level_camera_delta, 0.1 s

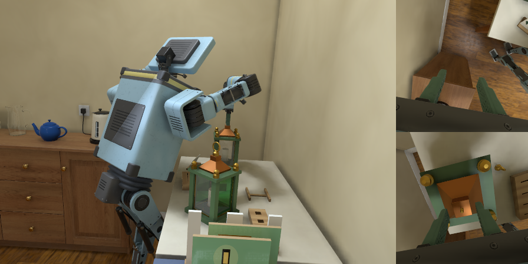R 196 345 1696, 0 100 0, -5 0 -100, 47. L -167 231 1981, 0 100 0, 0 0 -100, 55. Base. Camera 622, 1 24 97, 100 -5 0

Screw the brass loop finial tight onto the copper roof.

R501467489500494500500 L500500500 B500500500
